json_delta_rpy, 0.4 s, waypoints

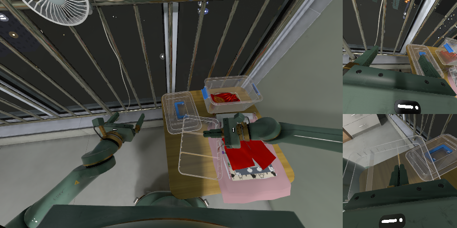R 441 -147 617, 11 85 -52, 99 -12 1, 2. L 505 190 652, 92 -12 -36, -9 -99 9, 110. Base. Camera 266 1 1090, 50 1 -87, 2 -100 0

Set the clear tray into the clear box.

{"right": {"position": {"x": 81.4, "y": -74.6, "z": 51.5}, "rotation": {"roll": 1.5, "pitch": 0.4, "yaw": -25.2}, "grip": 0.00}, "left": {"position": {"x": 0.1, "y": 0.1, "z": 0.1}}, "base": {"forward": 0.0, "left": -0.1, "turn_left": 0.0}}
